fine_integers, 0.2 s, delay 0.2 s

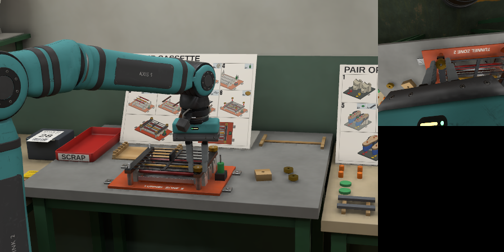R 601 -79 68, 0 0 -100, -43 90 0, 23. Camera -598 -880 598, 79 54 -28, 55 -83 -4
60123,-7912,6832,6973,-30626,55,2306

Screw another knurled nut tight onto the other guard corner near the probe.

59996,-7913,6922,-9511,-29909,40,6
